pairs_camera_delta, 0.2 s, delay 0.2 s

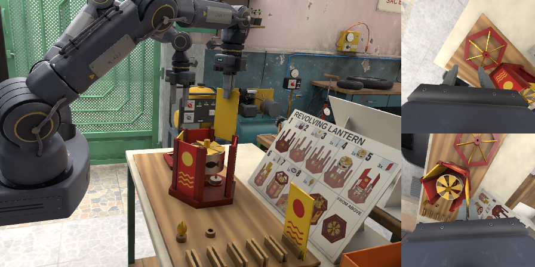R 85 -121 960, -7 95 30, 65 -19 74, 3. L -83 -119 1181, -7 95 31, 79 25 -56, 48. Base. Camera 1251, 7 -95 -31

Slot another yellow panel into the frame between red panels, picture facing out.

R: position x=-6 y=+80 z=+26 rotation rx=+0.0 ry=+0.0 rz=+0.0 grip=-3 | L: position x=+0 y=+0 z=+0 | base forward=+0 left=+0 turn_left=+0.0
